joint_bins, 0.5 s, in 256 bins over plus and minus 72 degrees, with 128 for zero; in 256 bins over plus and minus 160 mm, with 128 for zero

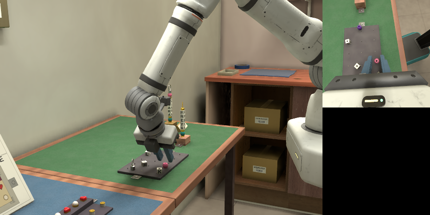R joints -20 47 104 -33 57 -28, 525 61 42, -16 -55 -82, -96 28 0, 23. Torso joints 572. Base. Camera 358 1130 430, 16 -96 -22, -99 -16 -2

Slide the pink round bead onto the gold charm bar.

128 131 127 127 126 130 52 128 128 128 128
